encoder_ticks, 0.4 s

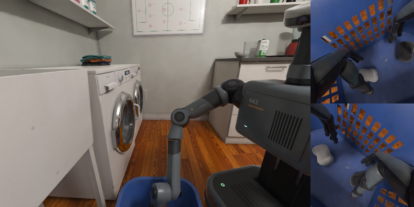R joints 62 23 -118 67 49 -28 103, 531 -53 120, -33 17 -93, 93 -7 -35, 93, tips 17 -9 123, 28 100 126, 6 102 124, -17 101 121. L joints 43 28 -80 61 51 -37 49, 558 107 123, -35 -8 -93, -93 17 33, 92, tips 17 9 123, 28 -97 126, 6 -102 124, -18 -102 121. Torso joints 183. Base. Camera 601 313 884, -20 -93 -31, -98 22 -2
2751,2314,701,2807,2601,1730,3222,93,17,-9,123,28,100,126,6,102,124,-17,101,121,2533,2362,1134,2737,2625,1626,2602,92,17,9,123,28,-97,126,6,-102,124,-18,-102,121,183,0,0,2048

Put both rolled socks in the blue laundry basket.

2749,2315,705,2807,2600,1727,3219,93,17,-9,123,28,102,125,6,101,125,-18,101,121,2531,2362,1139,2738,2622,1624,2600,92,17,9,123,29,-102,124,6,-102,124,-18,-102,121,226,0,0,2048
